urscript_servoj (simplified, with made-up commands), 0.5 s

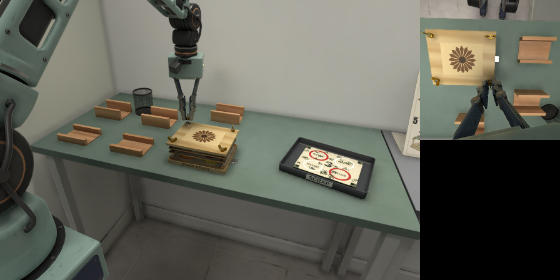R joints -9 43 -9 79 7 59 -24, 614 37 106, 0 1 -100, -39 92 1, 11. Torso joints 303. Base. Camera -83 -358 478, 79 36 -51, 42 -91 1
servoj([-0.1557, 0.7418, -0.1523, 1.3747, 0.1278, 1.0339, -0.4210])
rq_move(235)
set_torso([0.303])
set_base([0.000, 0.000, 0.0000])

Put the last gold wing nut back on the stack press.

servoj([-0.1781, 0.7536, -0.1851, 1.3727, 0.1485, 1.0292, -0.4298])
rq_move(255)
set_torso([0.301])
set_base([0.000, 0.000, -0.0002])
